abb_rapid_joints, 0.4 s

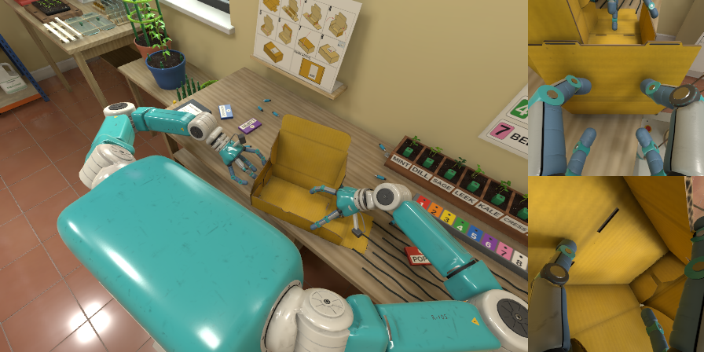R joints 63 70 -60 117 114 -53 -48, 404 -145 60, -7 69 -72, -8 72 69, 102, tips 0 -63 127, 92 0 112, 0 53 123, -88 0 115. L joints 46 64 -44 135 -96 44 -54, 359 87 84, 13 -81 -57, -63 -51 58, 72, tips 0 43 123, 43 0 123, 0 -43 123, -43 0 123. Torso joints 313. Base. Camera -51 -229 733, 51 34 -79, 59 -81 3
T_ROB_R: MoveAbsJ [63.4,70.1,-60.0,116.9,114.4,-53.2,-47.7], vmax, fine, tool0;
T_ROB_R: g_MoveTo 102.0;
T_ROB_R: Set_thumb [0.0,-62.8,127.2];
T_ROB_R: Set_index [92.3,0.0,111.6];
T_ROB_R: Set_middle [0.0,52.6,123.2];
T_ROB_R: Set_ring [-88.0,0.0,114.9];
T_ROB_L: MoveAbsJ [46.2,63.9,-43.7,135.4,-95.9,44.5,-54.1], vmax, fine, tool0;
T_ROB_L: g_MoveTo 71.9;
T_ROB_L: Set_thumb [0.0,42.6,123.1];
T_ROB_L: Set_index [43.1,0.0,122.9];
T_ROB_L: Set_middle [0.0,-42.7,123.0];
T_ROB_L: Set_ring [-43.0,0.0,123.2];
Set_torso [313.1];
Set_base [0.0,0.0,0.0];

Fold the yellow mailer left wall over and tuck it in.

T_ROB_R: MoveAbsJ [61.9,69.5,-60.1,116.2,114.9,-52.5,-49.9], vmax, fine, tool0;
T_ROB_R: g_MoveTo 111.8;
T_ROB_R: Set_thumb [0.0,-73.1,123.7];
T_ROB_R: Set_index [90.1,0.0,113.5];
T_ROB_R: Set_middle [0.0,52.9,123.4];
T_ROB_R: Set_ring [-83.1,0.0,118.2];
T_ROB_L: MoveAbsJ [51.4,59.1,-46.6,132.9,-99.5,49.3,-49.0], vmax, fine, tool0;
T_ROB_L: g_MoveTo 73.0;
T_ROB_L: Set_thumb [0.0,43.2,123.3];
T_ROB_L: Set_index [43.0,0.0,123.3];
T_ROB_L: Set_middle [0.0,-43.1,123.3];
T_ROB_L: Set_ring [-43.3,0.0,123.3];
